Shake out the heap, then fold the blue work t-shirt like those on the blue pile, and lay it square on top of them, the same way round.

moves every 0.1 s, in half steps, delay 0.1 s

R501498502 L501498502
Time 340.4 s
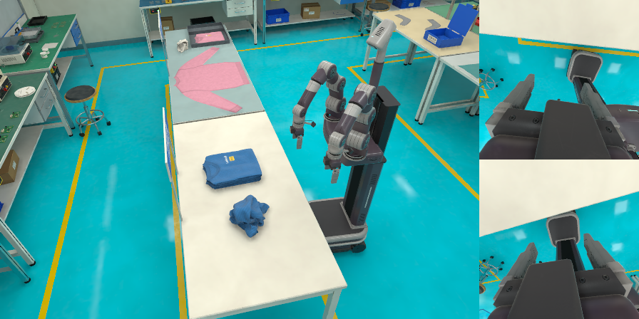C541 R567827655499600500489500599094e606724689 L598809562501600500489500599094e635716607

B501502500
B503508501
B507517502
B511527504
B514535505
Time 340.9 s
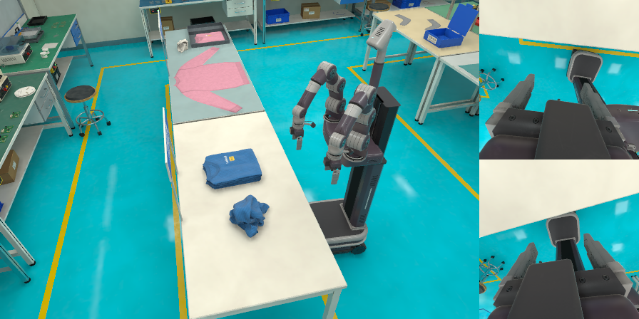C541 R566827651499600500489500599094e605724685 L597808558500600500489500599094e635716604

B517542505
B519548506
B522554507
B523559508
B525563508
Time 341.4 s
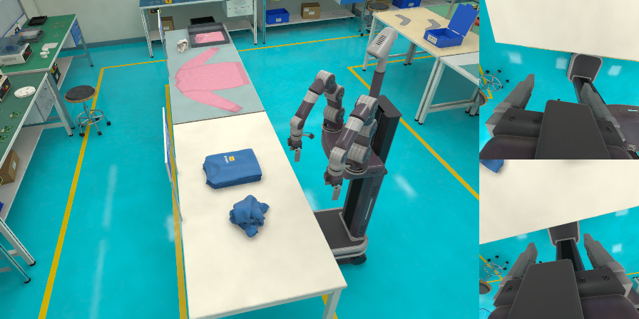C541 R559827623499600500486500599094e599724660 L592809530500600500487500599094e629716580

B526565508
B526566508
B526566509
B526565509
B525563508
